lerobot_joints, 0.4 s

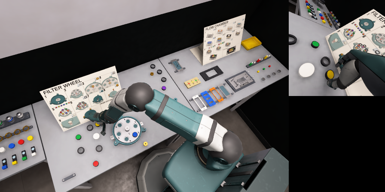R joints -24 71 93 -21 0, 586 248 891, 0 0 -100, 92 40 0, 29, tips 15 16 124, 15 77 125, 7 43 74. Torso joints 870. Base. Camera 178 338 1943, 31 -37 -88, -66 -75 9
{"j1.pos": -23.7, "j2.pos": 70.9, "j3.pos": 92.9, "j4.pos": -20.7, "j5.pos": 0.0, "grip.pos": 30, "thumb_x.pos": 15.1, "thumb_y.pos": 16.5, "thumb_z.pos": 124.5, "index_x.pos": 15.1, "index_y.pos": 77.2, "index_z.pos": 125.2, "middle_x.pos": 6.5, "middle_y.pos": 43.4, "middle_z.pos": 73.9, "t1.pos": 870.1, "forward.pos": 0.0, "left.pos": 0.0, "turn_left.pos": 0.0}

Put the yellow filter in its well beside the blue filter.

{"j1.pos": -23.6, "j2.pos": 73.6, "j3.pos": 90.6, "j4.pos": -21.2, "j5.pos": 0.0, "grip.pos": 29, "thumb_x.pos": 15.0, "thumb_y.pos": 18.5, "thumb_z.pos": 124.5, "index_x.pos": 15.1, "index_y.pos": 74.6, "index_z.pos": 125.2, "middle_x.pos": 6.6, "middle_y.pos": 43.4, "middle_z.pos": 74.0, "t1.pos": 870.1, "forward.pos": 0.0, "left.pos": 0.0, "turn_left.pos": 0.0}
